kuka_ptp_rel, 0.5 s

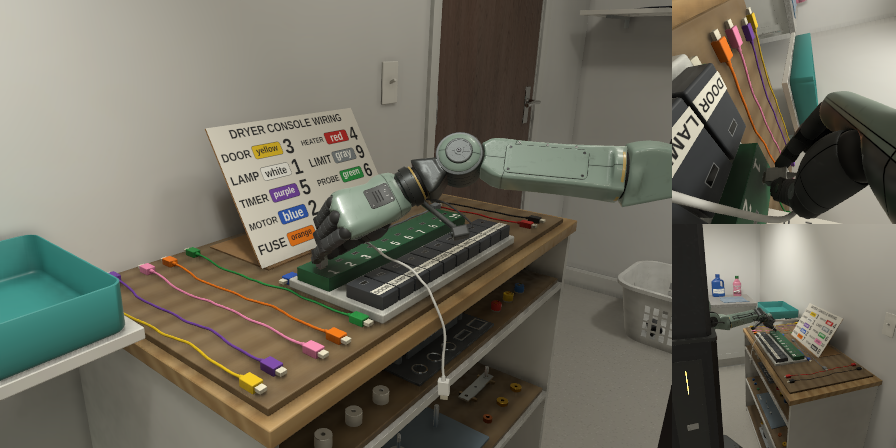R joints 67 13 78 34 -37 -89, 396 -593 931, 5 -69 -72, 98 -12 18, 1, tips 16 42 147, 21 72 150, 8 54 76, -14 52 68. Torso joints 786. Base. Camera 1026 -37 1267, -72 -61 -32, -65 76 0

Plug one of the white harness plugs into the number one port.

PTP_REL {A1 0.69, A2 -0.05, A3 -2.48, A4 5.89, A5 2.49, A6 -5.14}
GRIP(0.0)
